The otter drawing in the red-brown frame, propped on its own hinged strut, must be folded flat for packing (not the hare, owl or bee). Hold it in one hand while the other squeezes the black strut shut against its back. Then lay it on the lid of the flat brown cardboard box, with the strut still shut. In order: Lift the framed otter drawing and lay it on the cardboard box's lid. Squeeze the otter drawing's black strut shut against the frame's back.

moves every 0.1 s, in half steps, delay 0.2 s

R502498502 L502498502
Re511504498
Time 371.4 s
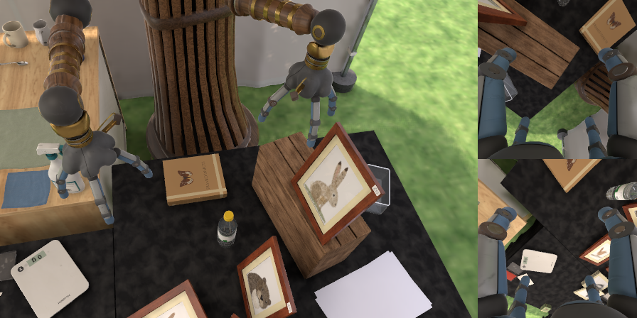C556 R432716370511599494526491404195t500390679i609500679m500609679r391500679e400660475 L562702426494599490403492477195t500610679i610500679m500390679r390500679e498648511

Re530512502
Re542516502
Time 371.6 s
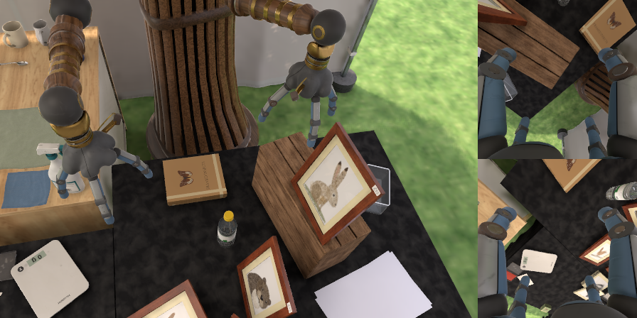C556 R432716370511599494526492404195t500390679i609500679m500609679r391500679e400660475 L562702426494599490403492477195t500610679i610500679m500390679r390500679e498648511

Re544514502
Re540512501
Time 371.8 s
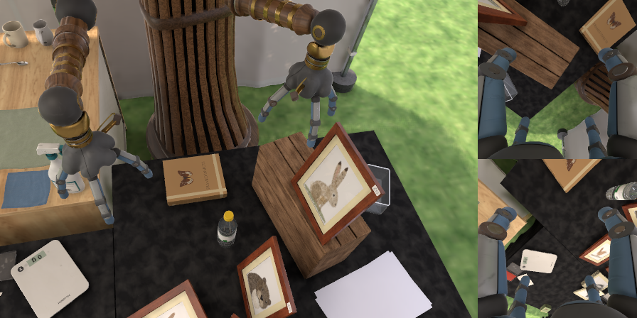C556 R432716370511599494526492404195t500390679i609500679m500609679r391500679e403661475 L562702426494599490403492477195t500610679i610500679m500390679r390500679e498648511

Re537510499
Re535508498
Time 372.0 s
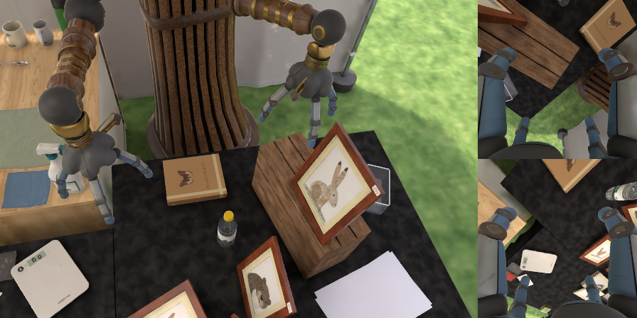C556 R432715370511599494526492404195t500390679i609500679m500609679r391500679e408663476 L562702426494599490403492477195t500610679i610500679m500390679r390500679e498648511

Re533508498
Re529506497
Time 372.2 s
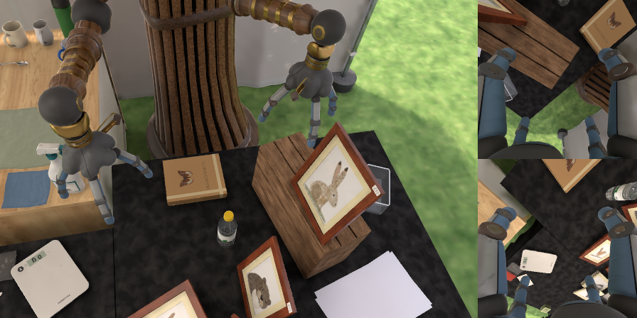C556 R432716370511599494526492404195t500390679i609500679m500609679r391500679e412664476 L562702426494599490403492477195t500610679i610500679m500390679r390500679e498648511

Re527504497
Re525504496
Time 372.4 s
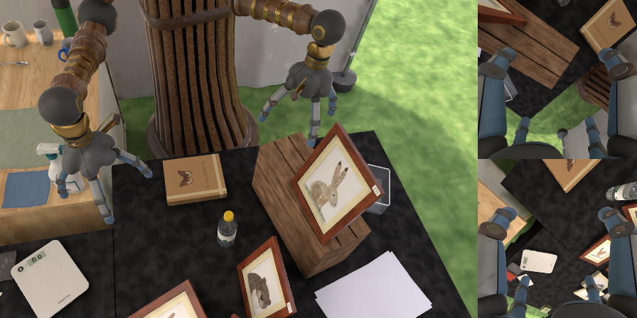C556 R432716370511599495526492404195t500390679i609500679m500609679r391500679e416665476 L562702426494599490403492477195t500610679i610500679m500390679r390500679e498648511

hold
Re509500498
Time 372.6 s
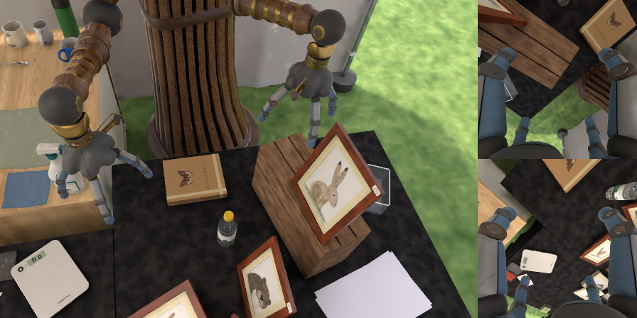C556 R432716370511599494526492404195t500390679i609500679m500609679r391500679e420666476 L562702426494599490403492477195t500610679i610500679m500390679r390500679e498648511

hold
hold
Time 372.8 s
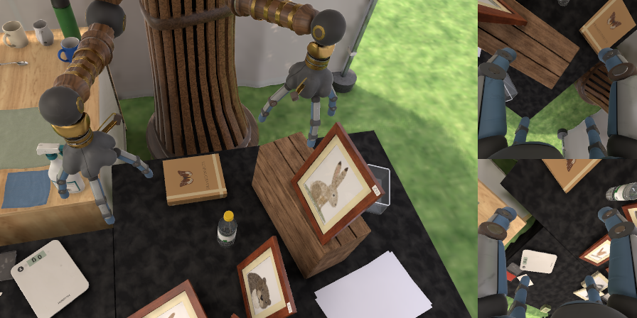C556 R432716370511599494526492404195t500390679i609500679m500609679r391500679e422667476 L562702426494599490403492477195t500610679i610500679m500390679r390500679e498648511

hold
R506498499497496504500t500505500i495500500m500495500r505500500 L485488491499498506500
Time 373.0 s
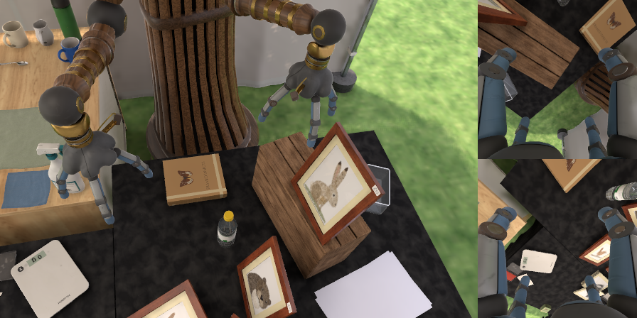C556 R432716370511599494526492404195t500390679i609500679m500609679r391500679e423667476 L562702426494599490403492477195t500610679i610500679m500390679r390500679e498648511

R515498497495490505500t500510500i490500500m500490500r510500500 L468474478498494512500
R522500492492486509500t500511500i489500500m500489500r511500500 L452458463495492515500
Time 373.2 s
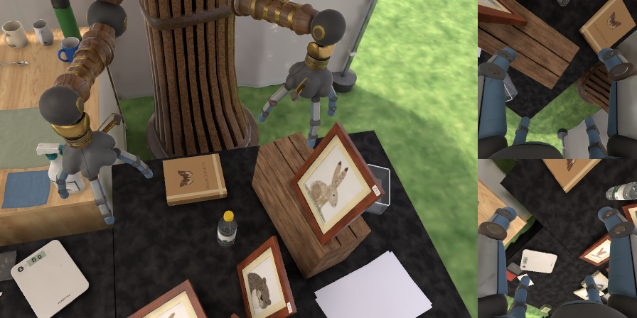C556 R432716370511599494527491404195t500391679i609500679m500609679r391500679e423667477 L562702426494599490403492477195t500610679i610500679m500390679r390500679e498648511

R528500489490482512500t500509500i489500500m500489500r511500500 L444448451494490519500
R535498488488480512500t500506500i489500500m500489500r511500500 L441442444494488523500
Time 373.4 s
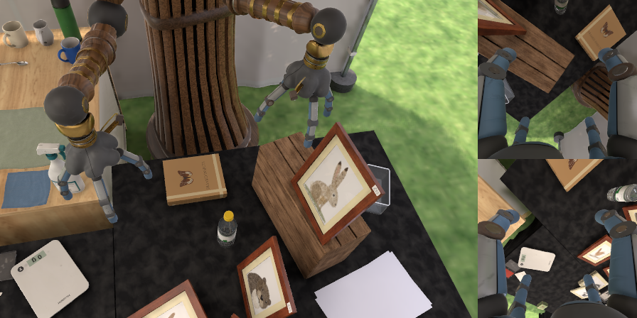C556 R434716369508599492531490406183t500398679i601500679m500601679r399500679e423667477 L557699423489599489404486474195t500610679i610500679m500390679r390500679e496645508

R537498487486478512500t500505500i489500500m500489500r511500500 L442440442493486525500
R539496485485478514500t500506500i489500500m500489500r511500500 L448438442493486527500
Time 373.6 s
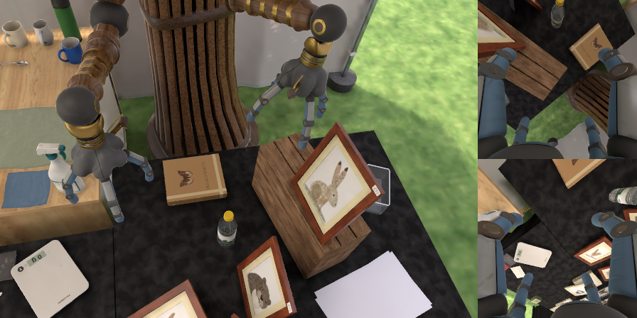C556 R437716367504599489539488409171t500404679i595500679m500595679r405500679e424667477 L550692416482597486407478471195t500610679i610500679m500390679r390500679e493641503

R542494483487478514500t500507500i489500500m500489500r511500500 L452436438493488527500
R546494484487478514500t500508500i489500500m500489500r511500500 L459434435491488529500
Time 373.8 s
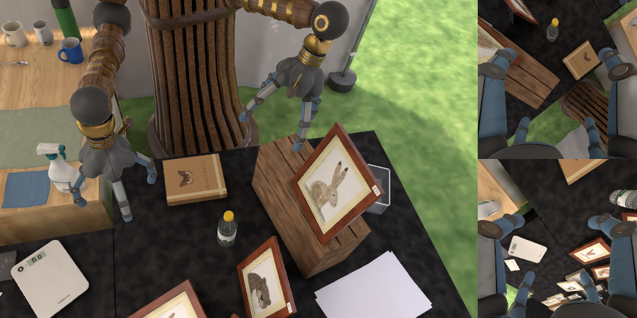C556 R441716365501599484547485413160t500408679i588500679m500588679r412500679e426667478 L543686409473595483411469466195t500610679i610500679m500390679r390500679e491634497

R550494483485478514500t500508500i489500500m500489500r511500500 L466432433491486529500
R554492482485476514500t500509500i489500500m500489500r511500500 L474430432490486531500
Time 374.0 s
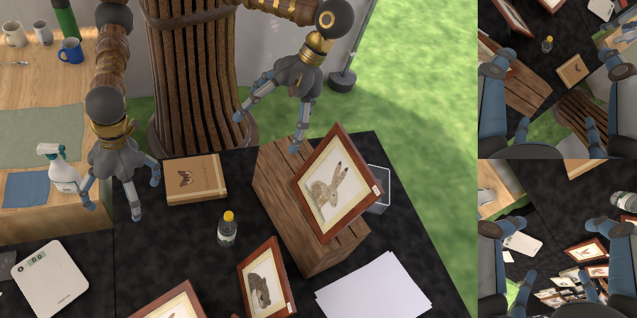C556 R445715363497598480555484418149t500412679i581500679m500581679r419500679e427668478 L538679402464591479417459463195t500610679i610500679m500390679r390500679e489627491

R559488480485476514500t500509500i489500500m500489500r511500500 L482430432488488530500
R561486479486476512500t500509500i488500500m500488500r512500500 L495430430486486530500
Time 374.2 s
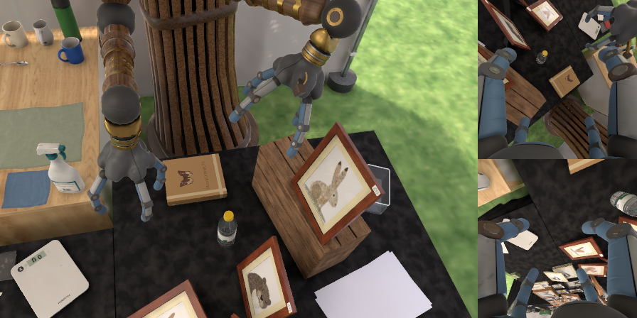C556 R451715360494596474563483424137t500418679i574500679m500574679r426500679e428668478 L534671394456586474424449460195t500610679i610500679m500390679r390500679e489620485

R567484478486476512500t500509500i488500500m500488500r512500500 L505428430486486530500
R571482477486478512500t500510500i488500500m500488500r512500500 L517428430486488530500
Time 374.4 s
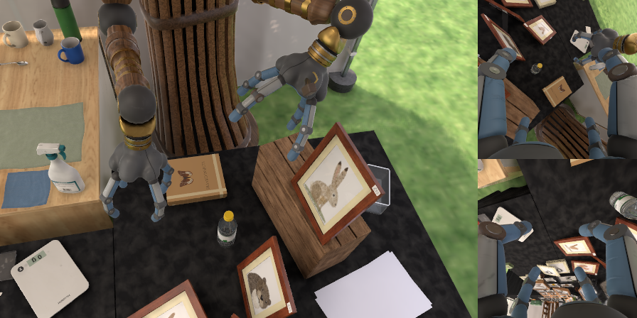C556 R457714357492595469571483431124t500424679i567500679m500567679r433500679e429668477 L532663386447579468432439459195t500610679i610500679m500390679r390500679e490613478

R577480478488480512500t500512500i494500500m500494500r506500500e493488460 L527430432485488528500
R580478476488480510500t500512500i494500500m500494500r506500500 L538432436485488526500e552444449
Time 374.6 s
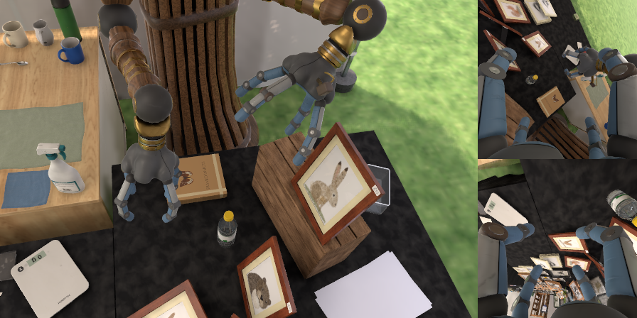C556 R465712354491592463577483439110t500430679i560500679m500560679r440500679e430667475 L532655377441571462442430459195t500610679i610500679m500390679r390500679e493606472

R582476474488482508500t500512500 L546434439483488525500e558444450
R586476473491484506500t500503499i492500498m500492498r508500498 L553434443483490523500e567458455
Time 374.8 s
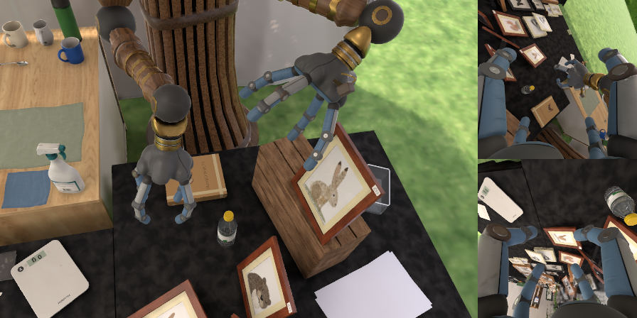C556 R473710351489590458582485446098t500438679i555500679m500555679r444500679e429666471 L536647369435562456452422461195t500610679i610500679m500390679r390500679e498600466

R591474472491486504500t500511497i481500495m500481495r519500495 L557436445482492521500e570462460
R593474470493488503500t500504499i497500499m500497499r503500499 L562438450482492519500e574462463
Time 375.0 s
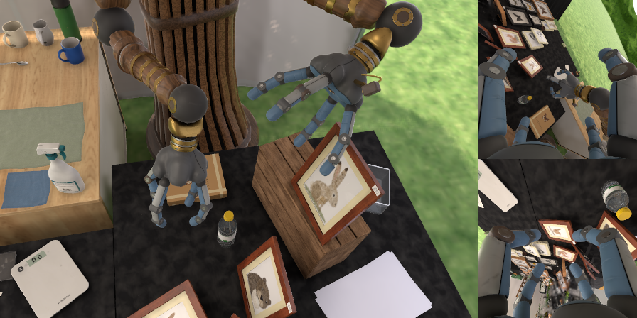C556 R482708348489588454586485452088t500445679i553500679m500553679r447500679e429664466 L541640362432553450461415464195t500610679i610500679m500390679r390500679e504594461

R595474471494488501500t500510498i492500498m500492498r508500498 L563440455483492517500e575472469
R597472471t500498502i510500503m500510503r490500503 L562442461483494515500e574478475
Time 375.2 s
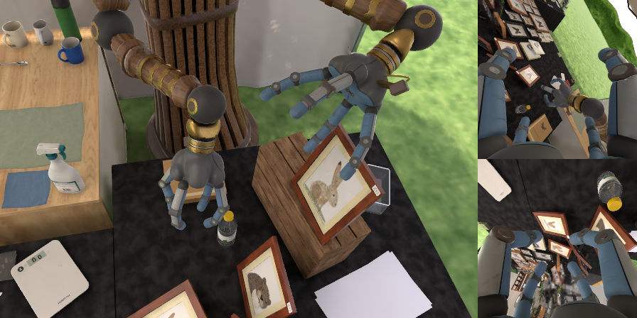C556 R492705344490587451589486456073t500449678i542500676m500542676r458500676e431661458 L547633355429544445469411468195t500610679i610500679m500390679r390500679e511590457

R597472471496494499500i509500502m500509502r491500502 L557442466481494513500e569478478
R599474471498496498500 L552444471482496511500e564480483
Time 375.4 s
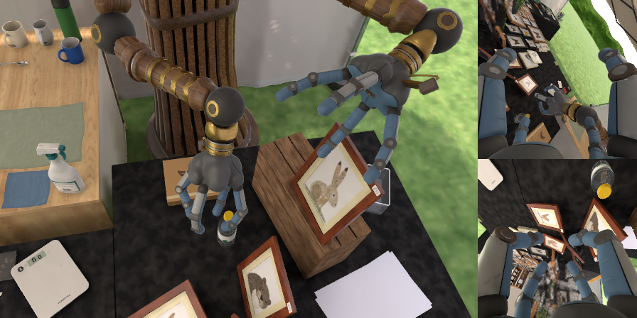C556 R503703340491586449590486460069t500453677i542500677m500542677r458500677e434657450 L554626349428537441475407473195t500610679i610500679m500390679r390500679e519586453

R597476471499498496500t500498500 L547446476482496507500e557482486
R599478470501500494500 L538448481483496505500e547480488
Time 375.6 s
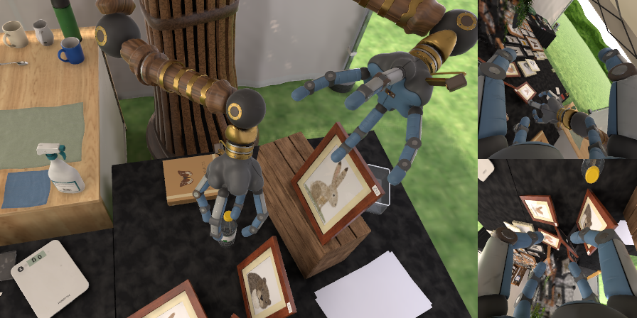C556 R514700337492585448591485461081t500449679i550500679m500550679r450500679e439652442 L560620345428529438480404479195t500610679i610500679m500390679r390500679e526583451

R597480469501500494500 L529448485483498505500
R595480469501502492500 L522450490483498503500
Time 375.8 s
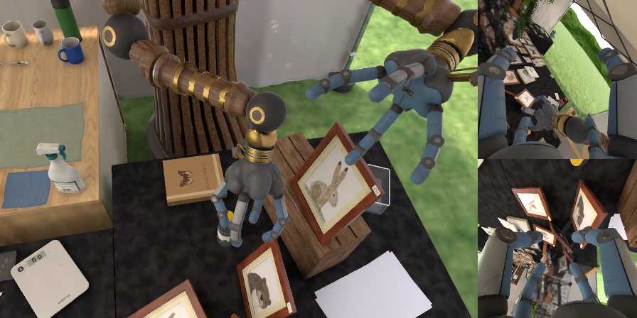C556 R525698333493585448591484461083t500448679i551500679m500551679r448500679e445647435 L565614342428523435482403485195t500610679i610500679m500390679r390500679e531581450

R591482472503504492500 L513454494484500501500
R575486477503504492500 L507462497486500499500
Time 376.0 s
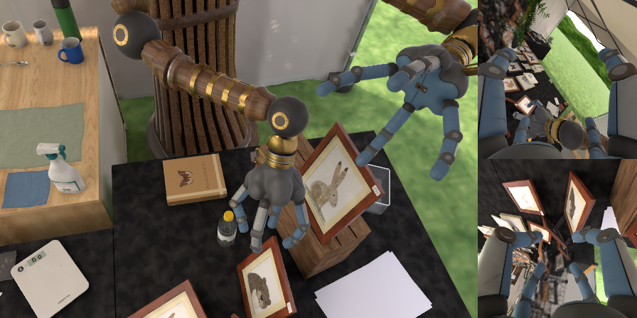C556 R536696329494586449590483461084t500448679i552500679m500552679r448500679e454641429 L568608340427518434484402491195t500610679i610500679m500390679r390500679e535578449

R556490484 L502470500490500498500
R528494493501500496500 L499482504494500499500
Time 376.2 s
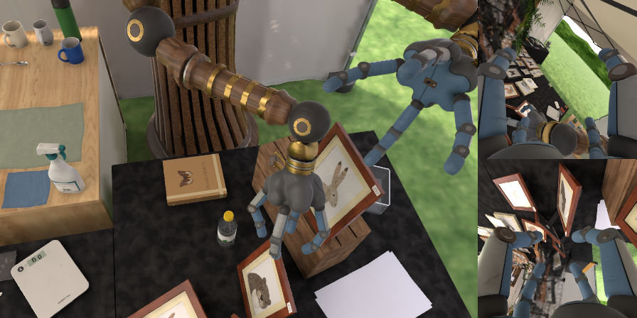C556 R546694326495587451589481459084t500448679i552500679m500552679r448500679e463634425 L569604339427514433484401497195t500610679i610500679m500390679r390500679e536577448

hold
hold
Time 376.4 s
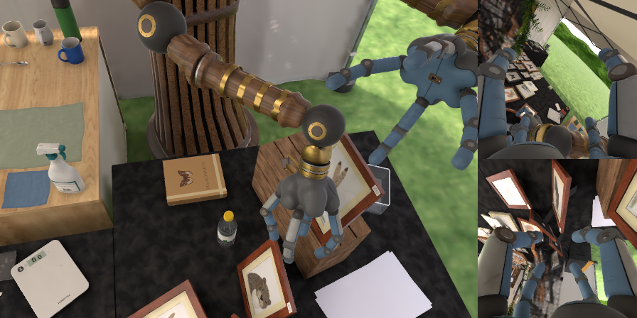C556 R552694324496587451589481458084t500448679i552500679m500552679r448500679e470630423 L569601339428513432483401500195t500610679i610500679m500390679r390500679e536576448

hold
hold
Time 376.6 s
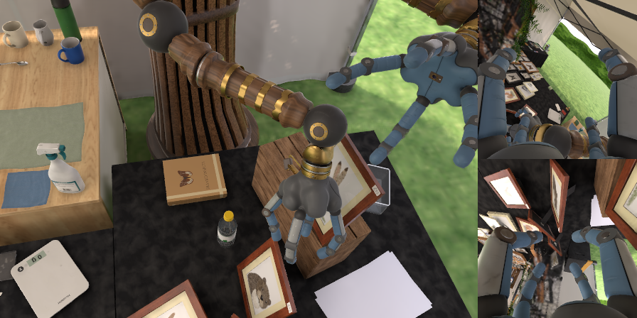C556 R552694324497587451588480458084t500448679i552500679m500552679r448500679e471629422 L569601339428512432483401500195t500610679i610500679m500390679r390500679e536576448

hold
R499496506 L503498505
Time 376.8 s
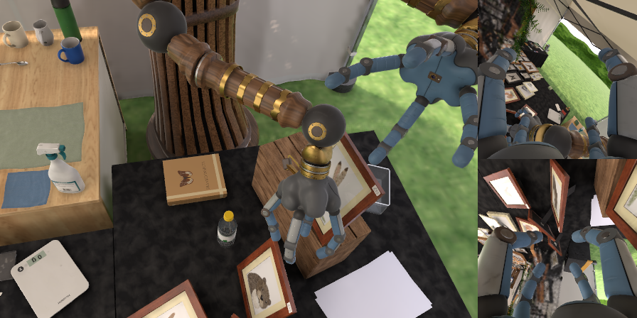C556 R551694324497587451588480458084t500448679i552500679m500552679r448500679e470629422 L569601339428512432483401500195t500610679i610500679m500390679r390500679e536576448

L503496507
hold
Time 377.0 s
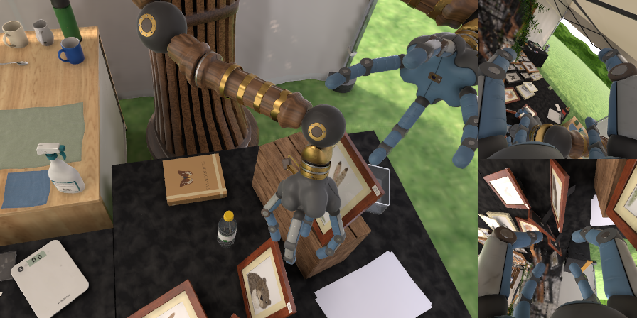C556 R551694324497587451588480458084t500448679i552500679m500552679r448500679e470629422 L569601339428512432483401500195t500610679i610500679m500390679r390500679e536576448

hold
hold
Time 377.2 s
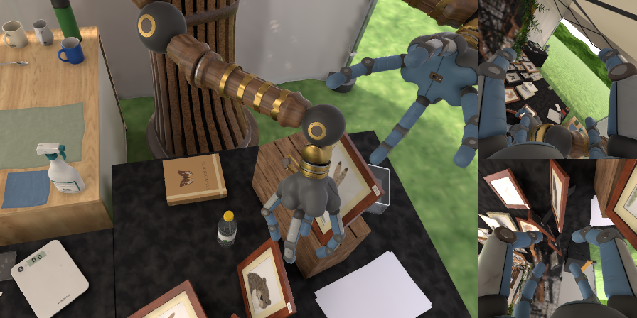C556 R551694324497587451588480458084t500448679i552500679m500552679r448500679e470630423 L570601339428512432483401500195t500610679i610500679m500390679r390500679e536576448

hold
Li502500499r498500499
Li512500495r488500495
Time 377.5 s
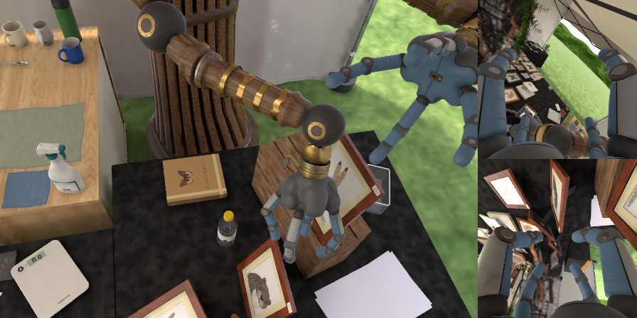C556 R551694324497587451588480458084t500448679i552500679m500552679r448500679e470630423 L569601339428512432483401500195t500610679i610500679m500390679r390500679e536576448

Li521500490r479500490
Li525500486r475500486
Li518500489r482500489
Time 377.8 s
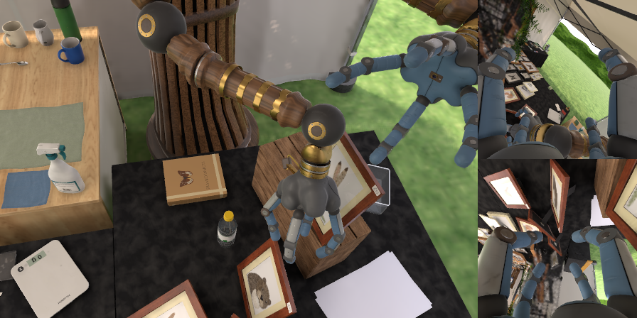C556 R551694324497587451588480458084t500448679i552500679m500552679r448500679e470629423 L569601339428512432483401500195t500610679i613500677m500390679r386500677e536576448

Li514500490r486500490
Li510500492r490500492
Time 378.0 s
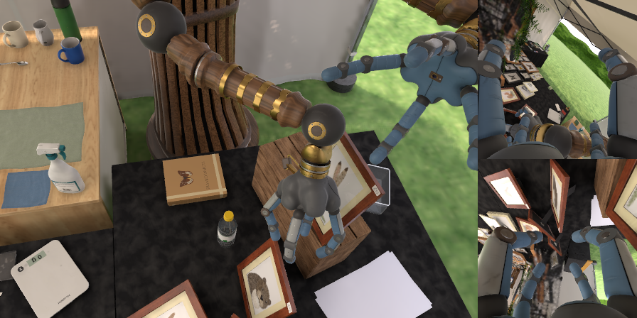C556 R551694324497587451588480458084t500448679i552500679m500552679r448500679e470629423 L569601339428512432483401500195t500610679i630500670m500390679r370500670e536576448

hold
hold
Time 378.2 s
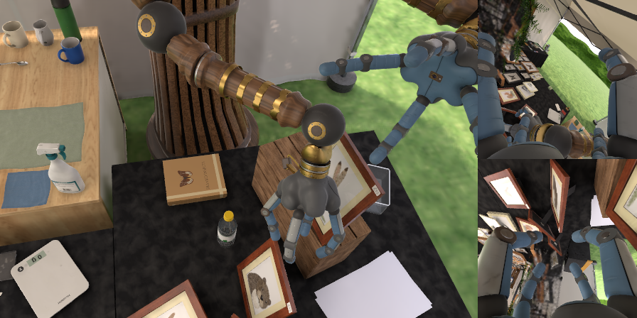C556 R551694324497587451588480458084t500448679i552500679m500552679r448500679e470629423 L569601339428512432483401500195t500610679i639500663m500390679r361500663e536576448

R499500504 L499502504
R499512504e511502496 L499512504e513516498
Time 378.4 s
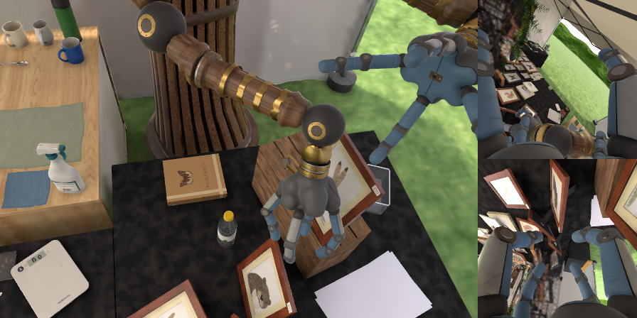C556 R551694324497587451588480458084t500448679i552500679m500552679r448500679e470629423 L569601339428512432483401500195t500610679i645500659m500390679r355500659e536576448

R501528504e511518494 L501528504e513532498
R499540504e511532496 L501542504e514546499
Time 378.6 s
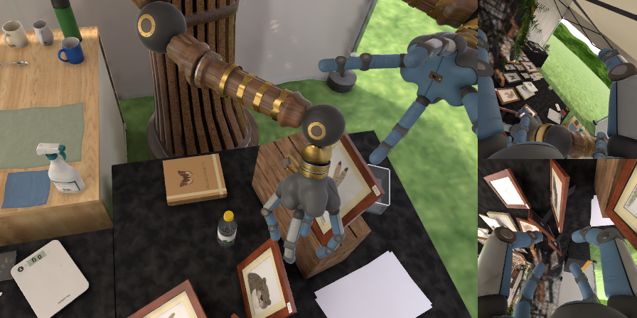C556 R551694324497587451588480458084t500448679i552500679m500552679r448500679e470630423 L569601339428512432483401500195t500610679i645500658m500390679r355500658e536576448

R500550502e513534498 L502550502e514550501
R500546502e513532498 L501544504e514548501
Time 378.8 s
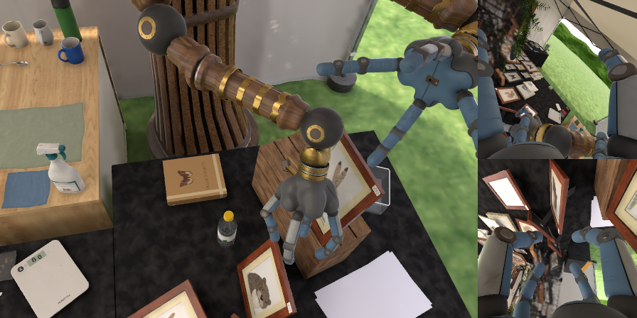C556 R551697324497587451588480458084t500448679i552500679m500552679r448500679e470632422 L569604339428513432483401500195t500610679i646500658m500390679r354500658e536579448

R501536504e511532498 L501536506e512544500
R501534506e511532498 L499536506e513542498
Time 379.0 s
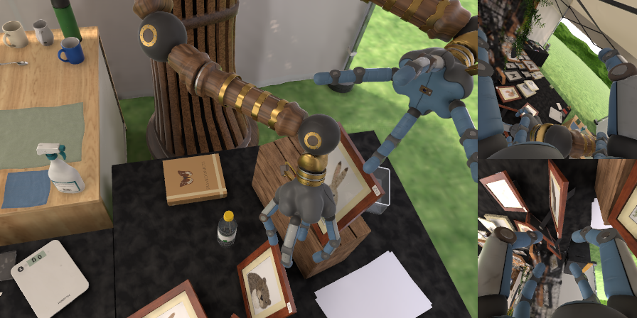C556 R551703324497587451588480458084t500448679i552500679m500552679r448500679e470637423 L569610339428513432483401500195t500610679i646500658m500390679r354500658e536584448

R499536506e511530496 L499536504e514542499
R500536502e511528496 L502536502e514542499
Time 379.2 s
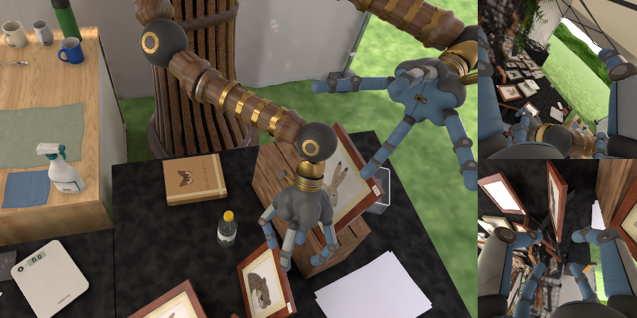C556 R551708324497587451588480458084t500448679i552500679m500552679r448500679e470641423 L570615339428512432483401500195t500610679i646500658m500390679r354500658e536589448

R500534502e511530496 L502534502e514542499
R499534504e511532496 L501536504e513542498
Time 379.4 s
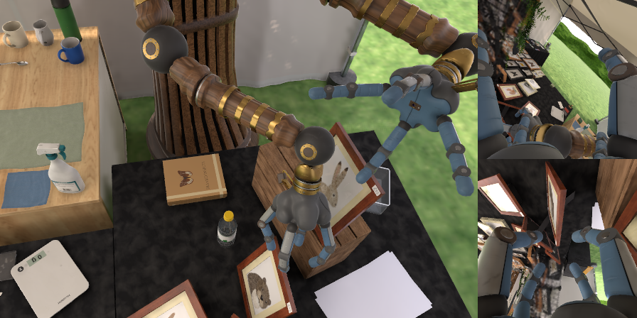C556 R551712324497587451588480458084t500448679i552500679m500552679r448500679e470646423 L569619339428512432483401500195t500610679i646500658m500390679r354500658e536593448

R499528504e511530496 L499530504e511538498
R500518502e509522494 L499518504e511528498
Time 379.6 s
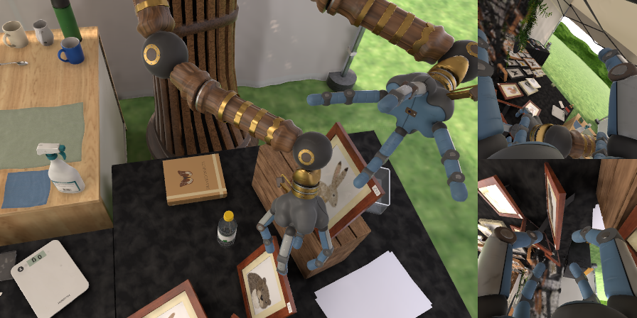C556 R551716324497587451588480458084t500448679i552500679m500552679r448500679e470650423 L569623339428512432483401500195t500610679i646500658m500390679r354500658e536597448

hold
R499496504
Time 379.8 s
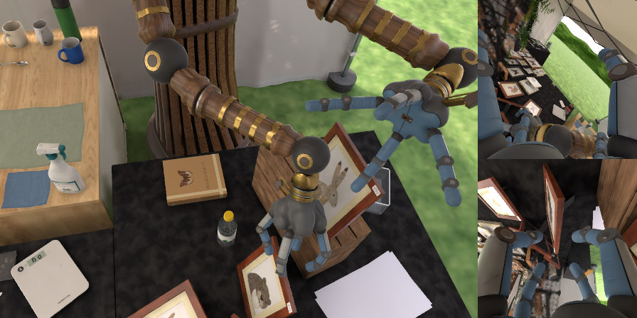C556 R551720324497587451588480458084t500448679i552500679m500552679r448500679e470654423 L569627339428512432483401500195t500610679i646500658m500390679r354500658e536601448

hold
hold
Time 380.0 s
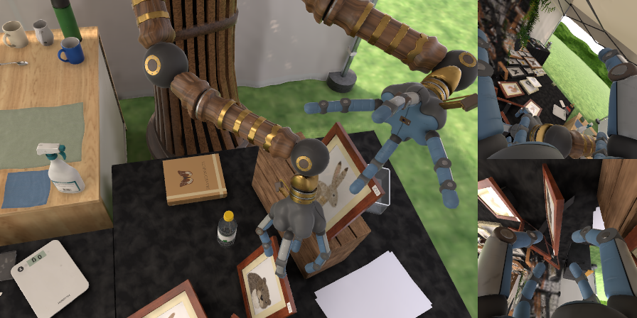C556 R551721324497587451588480458084t500448679i552500679m500552679r448500679e470656422 L569628339428512432483401500195t500610679i646500658m500390679r354500658e536602448

hold
R502516502502502500500
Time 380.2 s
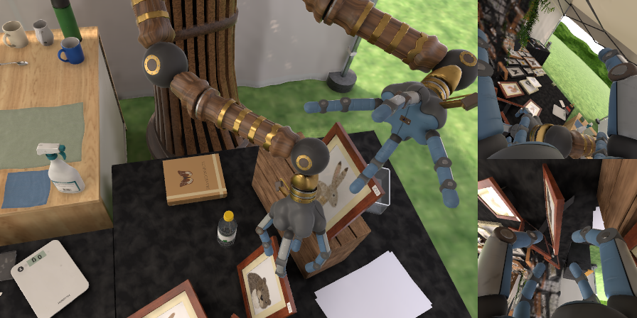C556 R551720324497587451588480458084t500448679i552500679m500552679r448500679e470656422 L569628339428512432483401500195t500610679i646500658m500390679r354500658e536602448

R500536502504504503500 L501498504
R496552497502504502500
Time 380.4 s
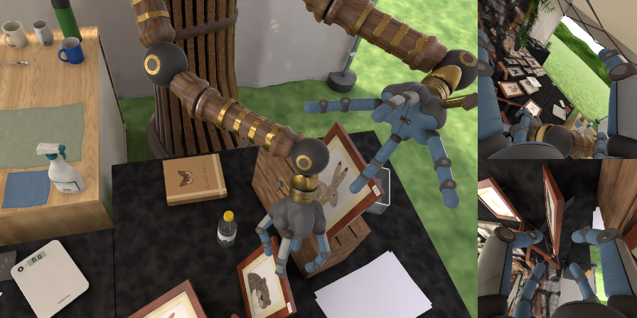C556 R551720324497587451588480458084t500448679i552500679m500552679r448500679e470656422 L569628339428512432483401500195t500610679i646500658m500390679r354500658e536602448

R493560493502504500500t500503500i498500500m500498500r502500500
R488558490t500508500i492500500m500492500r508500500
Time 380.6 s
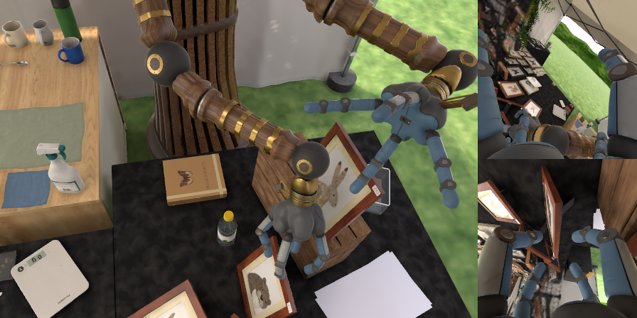C556 R551725324495588453588481456084t500448679i552500679m500552679r448500679e472655423 L569628339428512432483401500195t500610679i646500658m500390679r354500658e536602448

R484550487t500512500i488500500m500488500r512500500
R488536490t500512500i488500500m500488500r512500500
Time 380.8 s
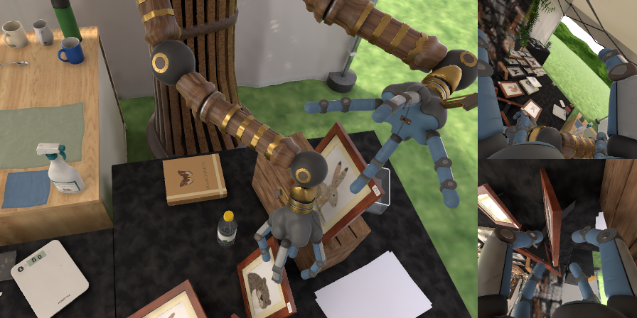C556 R550732323494588454587482455083t500449679i551500679m500551679r449500679e475654423 L570628339428512432483401500195t500610679i646500658m500390679r354500658e536602448

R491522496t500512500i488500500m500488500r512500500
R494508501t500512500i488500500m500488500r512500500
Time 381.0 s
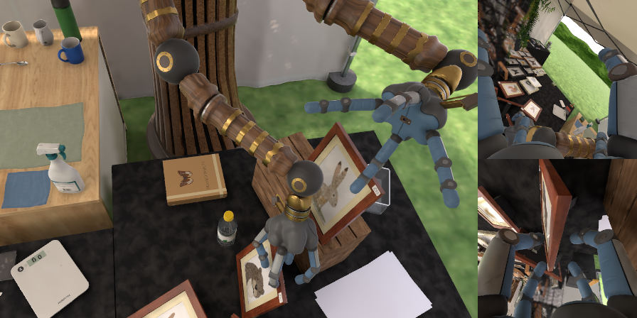C556 R549738321494589454587482454069t500456679i545500679m500545679r455500679e477654423 L570628339428512432483401500195t500610679i646500658m500390679r354500658e536602448

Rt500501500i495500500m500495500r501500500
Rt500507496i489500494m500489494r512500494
